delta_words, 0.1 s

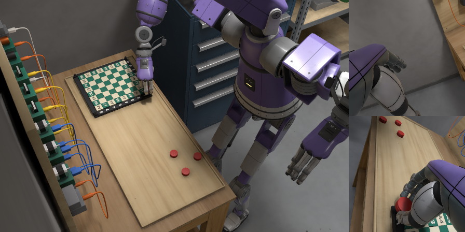R -78 1208 1134, 3 100 -3, 1 -3 -100, 22, tips 15 29 124, 23 66 125, 6 65 125, -10 42 56. L 347 826 538, 0 100 0, 76 0 65, 96, tips 15 12 123, 21 -106 124, 4 -106 125, -13 -107 122. Base. Camera 1260, 2 77 63, 100 -2 0

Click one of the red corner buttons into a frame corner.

R down 3 tipnear 1 tipright 1 close 15t501513497i499493498m500493498r500499500 L right 0
